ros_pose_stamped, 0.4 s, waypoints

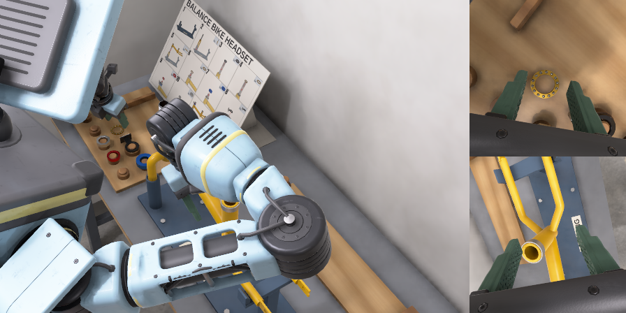R 381 -219 335, 18 -27 -95, -92 31 -26, 65. L 572 352 52, 31 6 -95, 20 -98 1, 48. Base. Camera -160 -758 1276, 51 46 -73, 68 -73 2
right_pose: {position: {x: 0.3812, y: -0.2186, z: 0.3355}, orientation: {x: 0.565, y: -0.808, z: 0.165, w: 0.006}}
right_gripper: {position: 0.0648}
left_pose: {position: {x: 0.5718, y: 0.3523, z: 0.0523}, orientation: {x: -0.982, y: -0.102, z: -0.160, w: 0.013}}
left_gripper: {position: 0.0480}
base: {forward: 0.0000, left: 0.0000, turn_left: 0.000}

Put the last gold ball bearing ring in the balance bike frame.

right_pose: {position: {x: 0.3815, y: -0.2186, z: 0.3354}, orientation: {x: 0.565, y: -0.808, z: 0.165, w: 0.006}}
left_pose: {position: {x: 0.5716, y: 0.3524, z: 0.0281}, orientation: {x: -0.982, y: -0.102, z: -0.160, w: 0.014}}
base: {forward: 0.0001, left: 0.0001, turn_left: 0.000}
